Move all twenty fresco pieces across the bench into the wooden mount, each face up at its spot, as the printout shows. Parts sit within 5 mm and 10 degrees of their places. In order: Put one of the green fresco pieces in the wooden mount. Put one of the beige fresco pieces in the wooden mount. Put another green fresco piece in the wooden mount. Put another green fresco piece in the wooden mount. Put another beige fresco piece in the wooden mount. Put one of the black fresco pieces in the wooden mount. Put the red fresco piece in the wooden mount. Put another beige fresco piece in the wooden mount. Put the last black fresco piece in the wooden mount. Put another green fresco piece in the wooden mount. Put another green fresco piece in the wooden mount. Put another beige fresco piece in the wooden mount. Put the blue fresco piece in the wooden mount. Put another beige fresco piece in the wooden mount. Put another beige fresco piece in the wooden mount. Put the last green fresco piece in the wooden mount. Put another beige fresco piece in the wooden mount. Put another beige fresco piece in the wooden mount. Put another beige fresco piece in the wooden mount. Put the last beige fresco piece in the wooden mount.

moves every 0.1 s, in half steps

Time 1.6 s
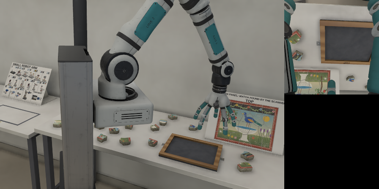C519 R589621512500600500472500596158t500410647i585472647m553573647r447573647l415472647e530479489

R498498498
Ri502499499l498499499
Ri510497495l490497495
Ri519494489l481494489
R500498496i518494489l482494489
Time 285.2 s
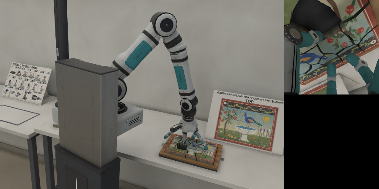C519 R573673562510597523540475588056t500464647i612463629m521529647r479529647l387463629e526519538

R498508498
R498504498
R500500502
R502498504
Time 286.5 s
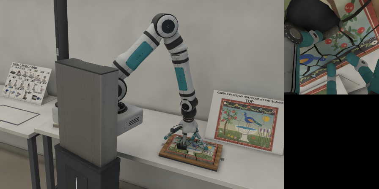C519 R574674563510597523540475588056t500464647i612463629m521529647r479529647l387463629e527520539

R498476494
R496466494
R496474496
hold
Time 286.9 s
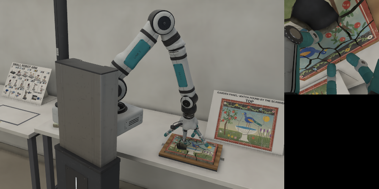C519 R573669562511597523540475588056t500464647i612463629m521529647r479529647l387463629e523517537

hold
hold
hold
R479496510t500499500m501501500r499501500
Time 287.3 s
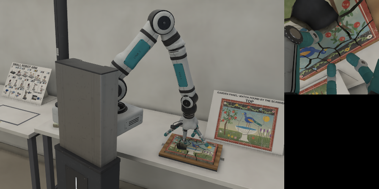C519 R573669562510597523540475588056t500464647i612463629m521529647r479529647l387463629e523517537

R456494523496498500500t500496500m503504500r497504500
R433492539492496503500t500492500m505507500r496507500
R415492548490496503500r496506500
R406492553490496503500
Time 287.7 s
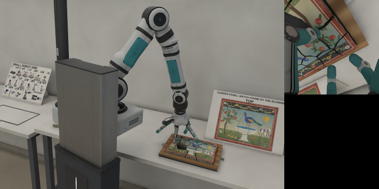C519 R560668570509598518539480590069t500457647i612463629m525534647r475534647l387463629e515513543

R404492555490496505500
R404492555490496505500
R404490555490496505500
R402490554490496507500
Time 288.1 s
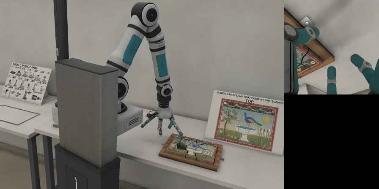C519 R539666582506599511536488593073t500456647i612463629m526536647r474536647l387463629e504510550

R402490554490496507500
R404492553490496507500
R401492550490496507500
R399494544492498507500
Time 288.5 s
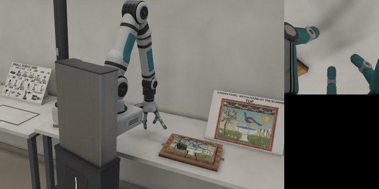C519 R517665593502600503533497594073t500456647i612463629m526536647r474536647l387463629e493509557

R397494540494498504500
R394496536
R394496532
R394498526
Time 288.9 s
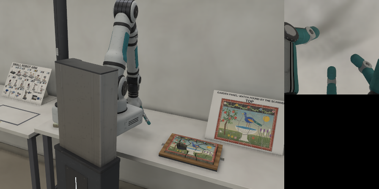C519 R494664601502600500532500595073t500456647i612463629m526536647r474536647l387463629e482508561

R391498520
R389500516
R389500512
R390502510
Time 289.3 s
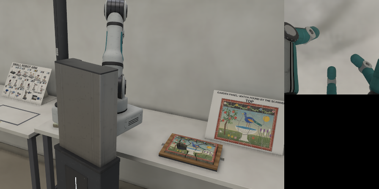C519 R470664605502600500532499595073t500456647i612463629m526536647r474536647l387463629e471509562

R390502506
R388502506
R388502506
R390504506
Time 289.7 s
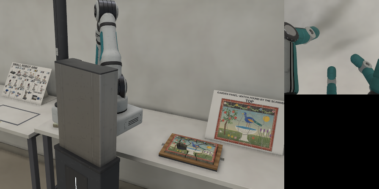C519 R446665606502600500532499595073t500455647i612463629m526536647r474536647l387463629e460510564

R390504506
R388502506
R388502506
R390502506
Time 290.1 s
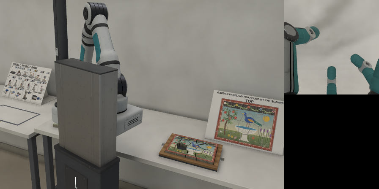C519 R421666608502600500532499595073t500455647i612463629m526536647r474536647l387463629e448514565

R390502508
R388502508
R390502506
R400502506
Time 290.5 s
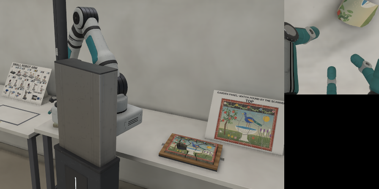C519 R397667609502600500532499595073t500455647i612463629m526536647r474536647l387463629e436520566

R412502505
R432500503
R454500503
R478500502
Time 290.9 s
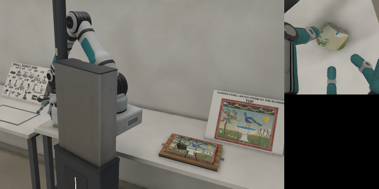C519 R381667610501600500532499595073t500455647i612463629m526536647r474536647l387463629e428525567

hold
R502498498500500502500
hold
R502500500
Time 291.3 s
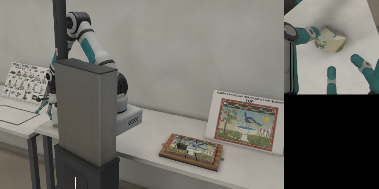C519 R380667610500600500532500595073t500455647i612463629m526536647r474536647l387463629e428525567

R502512500500496500500
R502526502500494500500
R502540502500496502500
R502546500500496502500
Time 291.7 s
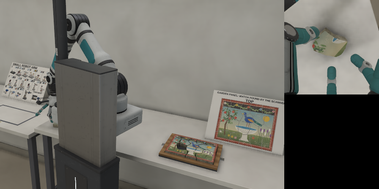C519 R381673610500600500530500596073t500455647i612463629m526536647r474536647l387463629e426528569

R502538498
R502526498
R502512498
hold
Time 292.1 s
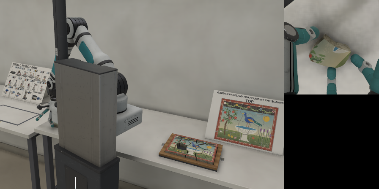C519 R381679610500600500528500596073t500455647i612463629m526536647r474536647l387463629e423532571

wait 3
R502498500
R504498500
hold
hold
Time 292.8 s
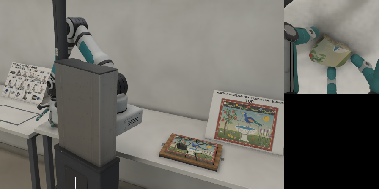C519 R381679610500600500528500596073t500455647i612463629m526536647r474536647l387463629e423532571

hold
Rt500504500m498497500r503496500
R500500500t500506500m497495500r503495500
Rt500506500m497495500r503495500
Rt500506500m497495500r503495500
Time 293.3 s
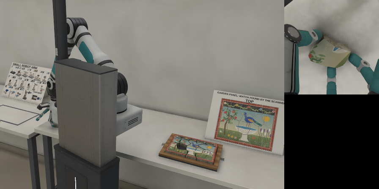C519 R381679610500600500528500596062t500461647i612463629m523532647r477531647l387463629e423532571

Rt500506500m496495500r504495500
Rt500501500m496496500r504495500
Rt500503499m498498499r502498499
Rt500507497i498501503m497496497r503496497l503501502
Rt500511496i495502505m495494497r505494497l506502505
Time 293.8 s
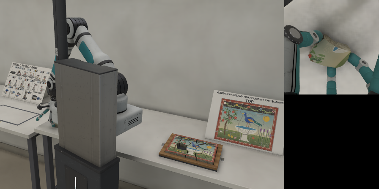C519 R381679610500600500528500596057t500463647i612463630m522530647r478530647l389464631e423532571

Ri494502505m495493497r505493497l506502505
Ri492503507l506502505
Ri494502505l506502505
Ri496501503l506502505
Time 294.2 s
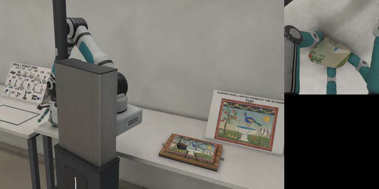C519 R381679610500600500528500596057t500464647i603467638m522530646r478530647l396466636e423532571

Ri497501502l506502504
Rl506502504
Rl507502504
Ri498501501l507502504
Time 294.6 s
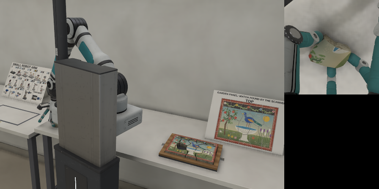C519 R381679610500600500528500596057t500464647i600467640m522530646r478530647l403469641e423532571

hold
R502486500i497501502l505502503
R502464500i496501502l504501502
R512448499500502500500
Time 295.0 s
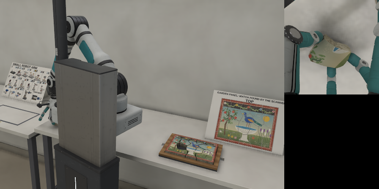C519 R381675610500600500529500596057t500464647i596469642m522530646r478530647l409470645e425530570

R532446498
R558454498500508500500i497501502l501501500
R588466495500518500500
R606478494500528498500
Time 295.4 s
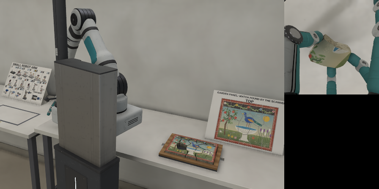C519 R396666610500600500538500593057t500464647i593470644m522530646r478529647l411471645e434521566

R614488495500536498500
R614494495500546500500i501500499
R614498495500556500500
R614498493500562498500
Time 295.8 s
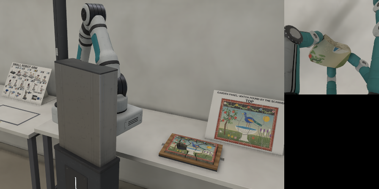C519 R420665609499600500569500572057t500464647i593470644m522530646r478529647l411471645e447515566

R612498494500564498500i498501501r506493497
R612498494500566498500
R614498493500566498500
R614498495500566498500
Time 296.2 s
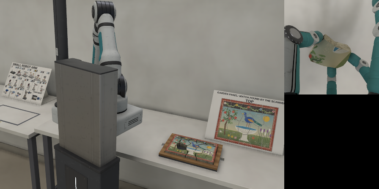C519 R445665608500600500595500531057t500464647i591471645m522530646r479530646l411471645e458511565

R614498495500566498500
R614498495500566498500
R614500491500564498500
R614500489500564498500
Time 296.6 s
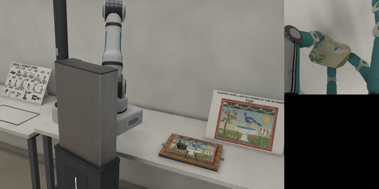C519 R469665607499600499598501482057t500464647i591471645m522530646r479530646l411471645e470510565

R611498484500566498500
R611498478500566498500
R610498472500566498500
R608498464500566496500
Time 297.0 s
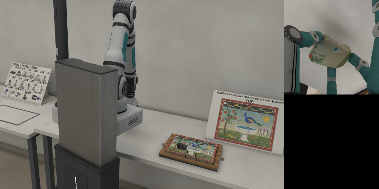C519 R493665602499600500577501436057t500464647i591471645m522530646r479530646l411471645e482509563

R605498456500566496500
R603498450500564498500
R600498444500564498500
R596498439500566498500
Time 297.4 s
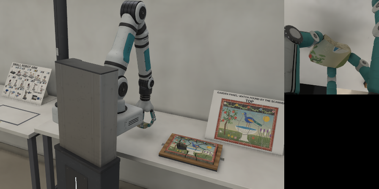C519 R515665591499600500538500407057t500464647i591471645m522530646r479530646l411471645e493509558

R593498433500566498500
R591498429498566498500i499500500r504493498
R589498427498566498500
R589498427498564498500
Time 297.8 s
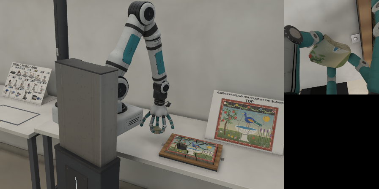C519 R535665576499600500488500401057t500464647i590471645m522530646r478529647l411471645e502509551

R589498427498564498500
R589500429498562498500
R589502429498556498500
R587504431498548498500
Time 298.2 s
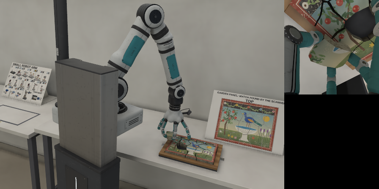C519 R554665561499600500447500415057t500464647i590471645m522530646r478529647l411471645e511511544

R579508436498538498500
R562512449498528498500
R542518467498518498500
R523516484500508498500
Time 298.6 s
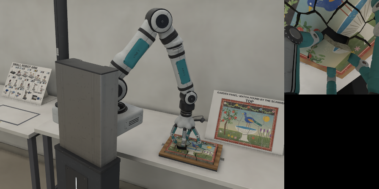C519 R565669552499600500432499427057t500464647i590471645m522530646r478529647l411471645e520515539

R508508493500502498500
hold
R498498500
hold
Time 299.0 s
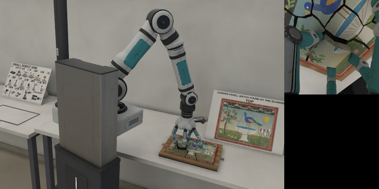C519 R566670551500600500431500427057t500464647i590471645m522530646r478529647l411471645e522516539

hold
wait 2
R496498498
hold
R498498500
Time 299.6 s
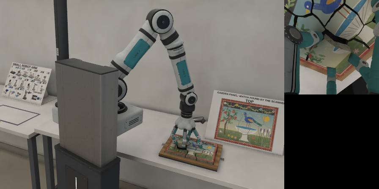C519 R566670551500600500432500427057t500464647i590471645m522530646r478529647l411471645e521516539

R500498500
hold
R500504498
R498508498502502500500
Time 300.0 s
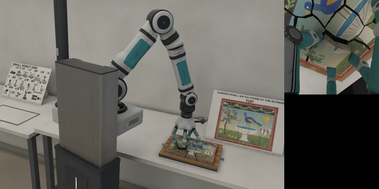C519 R566671552500600500431500427057t500464647i590471645m522530646r478529647l411471645e522517539

hold
R500500498
hold
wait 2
R498498500
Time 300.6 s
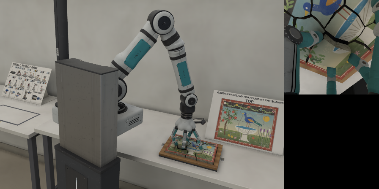C519 R566671551500600500431500428057t500464647i590471645m522530646r478529647l411471645e523517539

R496500500
R496502500i499500500r506493497
R498506498
R500508498
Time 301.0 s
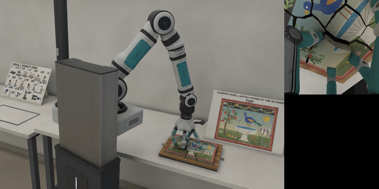C519 R566672552500600500431500428057t500464647i589471645m522530646r479529647l411471645e523517539

R500506498
R498502498
R498500498
hold
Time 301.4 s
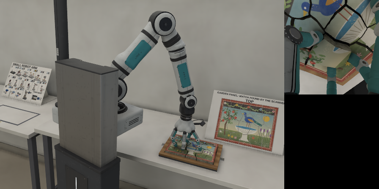C519 R566673551500600500431500428057t500464647i589471645m522530646r479530647l411471645e524518540

hold
Rt500507498m496495498r504495498
Rt500502499m499498499r501498499
Rt500499500m500501500r500501500
hold
Rt500499500m500501500r500501500
Rm501501500r499501500
